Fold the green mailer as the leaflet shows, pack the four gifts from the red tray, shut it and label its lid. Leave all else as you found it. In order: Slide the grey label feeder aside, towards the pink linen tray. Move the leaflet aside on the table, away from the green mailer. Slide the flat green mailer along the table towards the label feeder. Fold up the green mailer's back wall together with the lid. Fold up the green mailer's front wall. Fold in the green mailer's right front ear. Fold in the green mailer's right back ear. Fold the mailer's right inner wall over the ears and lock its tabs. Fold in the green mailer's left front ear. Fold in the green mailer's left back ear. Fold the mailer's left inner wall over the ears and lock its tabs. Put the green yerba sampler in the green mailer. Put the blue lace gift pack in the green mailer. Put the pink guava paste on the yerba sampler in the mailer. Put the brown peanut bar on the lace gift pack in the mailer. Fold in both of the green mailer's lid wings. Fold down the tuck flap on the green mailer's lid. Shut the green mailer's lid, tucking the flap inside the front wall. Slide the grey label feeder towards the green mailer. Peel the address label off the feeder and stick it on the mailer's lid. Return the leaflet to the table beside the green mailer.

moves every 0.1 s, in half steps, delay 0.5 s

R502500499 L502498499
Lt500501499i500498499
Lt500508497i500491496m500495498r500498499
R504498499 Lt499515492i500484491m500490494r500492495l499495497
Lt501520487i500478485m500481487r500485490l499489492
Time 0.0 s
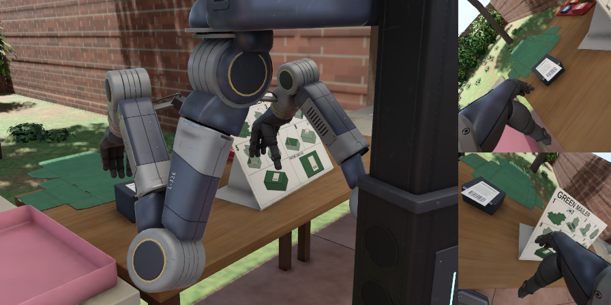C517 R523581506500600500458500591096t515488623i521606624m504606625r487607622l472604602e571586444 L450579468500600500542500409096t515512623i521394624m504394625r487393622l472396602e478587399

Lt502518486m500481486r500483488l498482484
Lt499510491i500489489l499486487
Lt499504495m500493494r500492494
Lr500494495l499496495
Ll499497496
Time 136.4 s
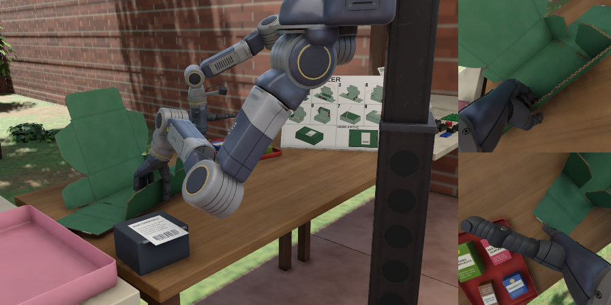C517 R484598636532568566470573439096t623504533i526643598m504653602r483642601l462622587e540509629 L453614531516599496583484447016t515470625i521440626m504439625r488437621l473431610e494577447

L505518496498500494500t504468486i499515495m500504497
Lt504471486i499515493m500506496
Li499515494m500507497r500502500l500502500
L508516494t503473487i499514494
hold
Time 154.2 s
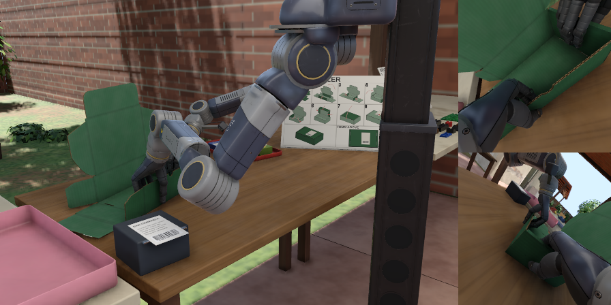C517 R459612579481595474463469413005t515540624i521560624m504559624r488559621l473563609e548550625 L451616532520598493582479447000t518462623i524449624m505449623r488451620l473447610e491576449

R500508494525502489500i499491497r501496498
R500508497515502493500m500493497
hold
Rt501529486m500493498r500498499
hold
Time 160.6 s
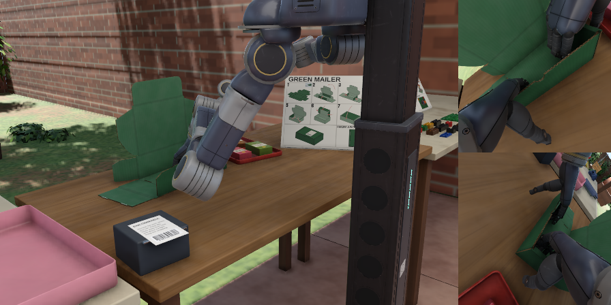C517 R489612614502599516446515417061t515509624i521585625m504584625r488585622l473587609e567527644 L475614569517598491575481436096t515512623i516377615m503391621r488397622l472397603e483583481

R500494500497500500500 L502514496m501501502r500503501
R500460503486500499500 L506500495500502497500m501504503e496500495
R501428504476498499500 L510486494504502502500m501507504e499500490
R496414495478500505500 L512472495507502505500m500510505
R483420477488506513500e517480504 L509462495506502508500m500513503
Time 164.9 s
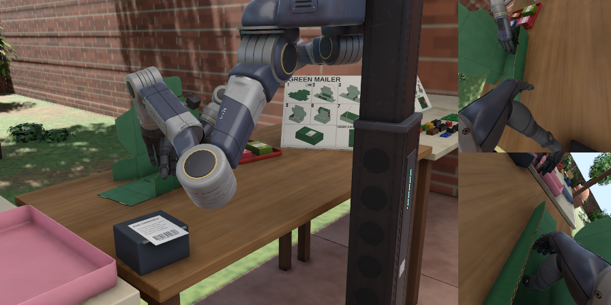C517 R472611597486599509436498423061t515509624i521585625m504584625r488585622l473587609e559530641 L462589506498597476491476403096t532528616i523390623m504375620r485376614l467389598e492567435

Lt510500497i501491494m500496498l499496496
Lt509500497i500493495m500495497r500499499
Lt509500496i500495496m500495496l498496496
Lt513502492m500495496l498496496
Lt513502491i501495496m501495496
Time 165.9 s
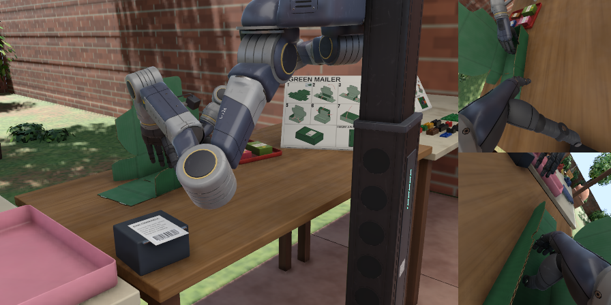C517 R472611597486599509436498423061t515509624i521585625m504584625r488585622l473587609e559530641 L462589506498597476491476403096t569526604i525373613m504349604r483359601l463380590e492567435

Lt510500490i500495495l499497496
R492504509500504500500t501503500i500498500m500499500r500497500l500497500 L484504500500504500500t508499493i501495496m500497497
R475512526500508500500t501510500i500495500m500497500 L452514499500514500500t507498494m500496494
R472520532500508500500t500504500i500498500m500499500e488520492 L440534503500518500500t508497491i501495495m500497495
R481526521t500511500i500494500m500496500 L452558512500516500500t510498488i500496496m500502502
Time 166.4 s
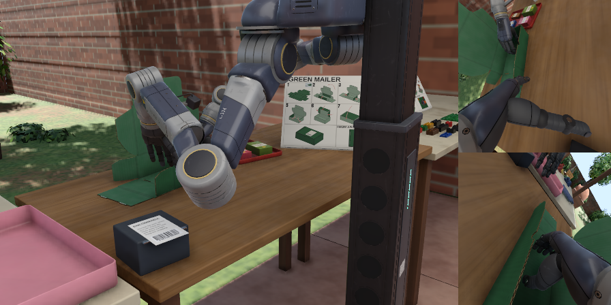C517 R472611597486599509436498423061t515509624i521585625m504584625r488585622l473587609e559530641 L462589507498597476491476403096t584523595i525366608m504346602r483359601l463379588e492567435

R492524509501502502500t500497500i500501500m500499500 L484570521501512502500t509497489e500516516
R500520503i500501500 L520570530t507497492m500502503e514526514
R504524502t499495500i500502500m500501500 L538560533500502503500t508496489i500499499e523530515
R504530502t499495500 L538548533t508496487i500499498
R504534505t500495501 L529532525t507498485
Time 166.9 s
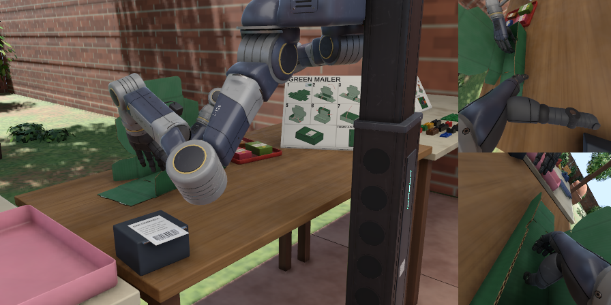C517 R467615602486599510433498426051t515515624i521581625m504582625r488582622l473584609e557534640 L451597508496597476481476405096t599518581i526361602m504345599r483358601l463378587e487566438

L514514514t507498484
R505534506t500496501i501502501 L502504506t506496487i501497496
Ri501503501 Lt504496490
Rt500495501 Lt504497486
Lt504498485i500496496
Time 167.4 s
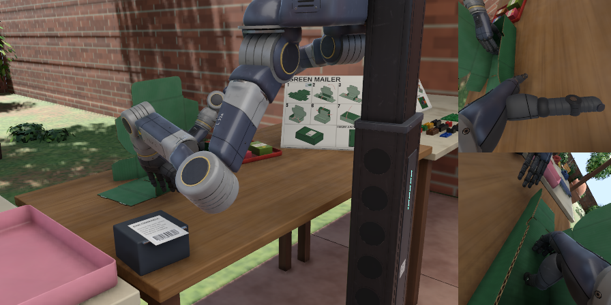C517 R466616601485598511432498427053t515513623i520580625m504582625r488582622l473584609e556535639 L458612515494597476478476406096t612510565i526360601m504347602r483358601l463378587e492572441

Ri501504500 Ll500499499
Rt501495501i501505500 Lt502495488i500498497
Lt501499490i500501501
Rt501494502i501505501 L497500505i500502502l500500501
Ri501506501 L495500507i500502502
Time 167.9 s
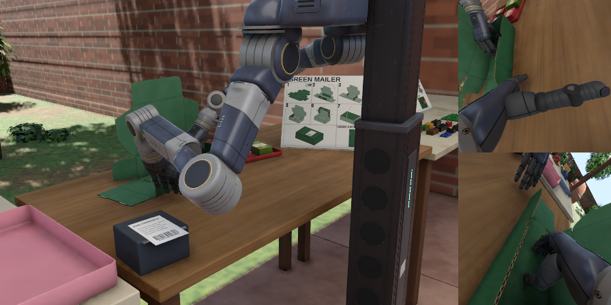C517 R466616601485598511432498427053t515513624i521580625m504582625r488582622l473584609e556535639 L459612515494597476478476405096t620501545i526359601m504347602r483358601l462377586e492573441

Rt500493501 Ll500501501
Ll500501501
Ri501506500
Rt500492500
L475502508502504499500
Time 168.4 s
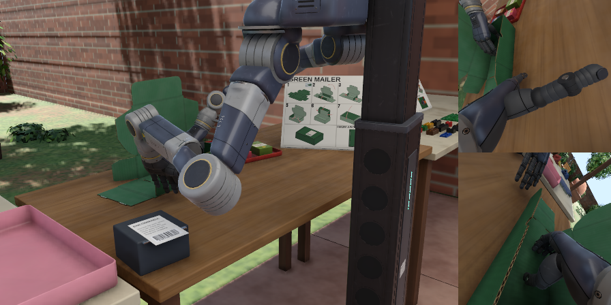C517 R466615602486598511432498427052t515513624i521580625m504582625r488582622l473584609e556534639 L459612516494597476478476405096t623496534i526358599m504347602r483358601l462377585e492573441

Ri501507500 L442506515504508499500
Rt500491500 L422508532510514497500
L416512550515520496500
L429516568518524493500
L448518584522526492500
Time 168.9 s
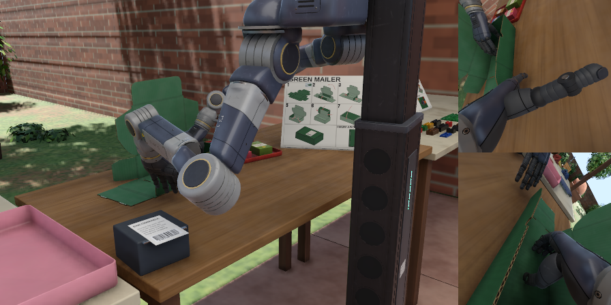C517 R466615602486598511432499427053t515513625i521581625m504582625r488582622l473584609e555534639 L456612516494597477477476406096t623496533i526360600m504347602r483358601l463378587e490572442

Rt500491500i501508500 L472516591519524492500r498499499e449486567
L492510593512522495500r498498498e453484566
L512504589506520498500m500498498r500499499e466490562
L527502582503516500500m499497496r501500500e477494553
Rt499491501i501509501 L533502561501514502500m499497495
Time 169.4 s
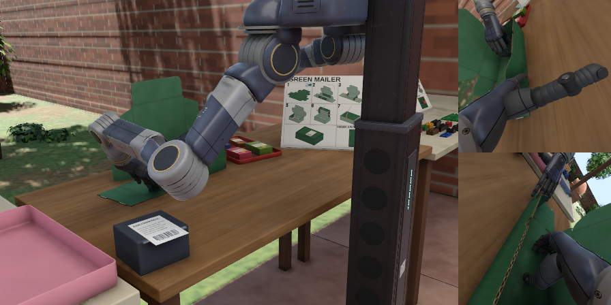C517 R466615601486598511432498427053t515513624i521581625m504582625r488582622l473584609e556534639 L438616531497600492458492410096t623496533i526360600m504347602r483359602l463378587e474568456

Rt499490501 L537502537500514500500m499500499
R508536506 L534502518500510500500i501498499m500501501
Ri500509500 L528502508
L497502497500498500500i502499499m501501502
Rt499489500 L463500490500494500500
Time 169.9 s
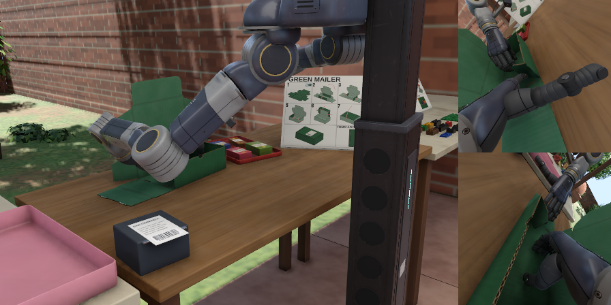C517 R466616602486598511432498427053t515513624i521581625m504582625r488582622l473584609e556534639 L441617553499600499442498418096t623496533i526360601m504345600r483358600l463378587e465565471

Ri500507500 L450500474i502500500
Rt500501500i501500500m500499500 L458502460500498500500i502501500
Rt501508500i500496500m500497500 L471502456i501501500
Rt501512499i500494500m500497499 L482500463i500501500e502494477
Rt501510499i500493500 L491502471i498500500
